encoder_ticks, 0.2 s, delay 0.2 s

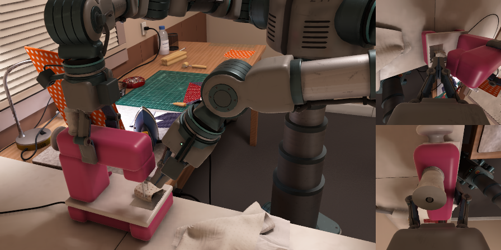R joints 104 1 -101 46 -74 90 -77, 621 -7 167, -1 1 -100, -86 -51 0, 64. L joints 103 42 -107 102 -86 44 -89, 560 83 118, 30 -48 -82, 42 -71 57, 0. Torso joints 344. Camera 783 489 466, -51 -72 -47, -80 60 -5
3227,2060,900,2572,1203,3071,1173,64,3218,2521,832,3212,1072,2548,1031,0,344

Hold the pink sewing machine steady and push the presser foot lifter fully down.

3227,2057,900,2567,1203,3073,1171,38,3204,2520,827,3210,1059,2535,1032,0,344
